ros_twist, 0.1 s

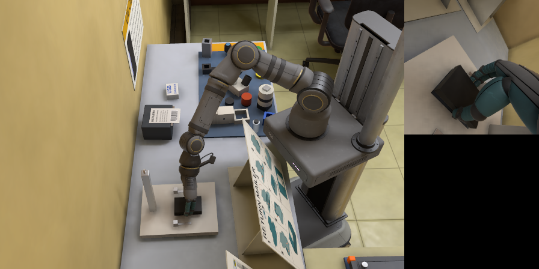R 546 44 43, 17 -7 -98, 42 91 1, 53, tips 13 6 104, 18 71 105, 3 72 105. Base. Camera 792 702 1225, -27 -59 -76, -89 45 -3

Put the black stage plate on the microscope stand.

twist: {linear: {x: 0.000, y: 0.005, z: -0.023}, angular: {x: 0.05, y: -0.02, z: 0.05}}
gripper: {position: 0.038}
thumb: {thumb_x: 0.000, thumb_y: 0.000, thumb_z: 0.000}
index: {index_x: 0.000, index_y: 0.000, index_z: 0.000}
middle: {middle_x: 0.000, middle_y: 0.000, middle_z: 0.000}
cmd_vel: {linear: {x: 0.000, y: 0.000}, angular: {z: 0.00}}
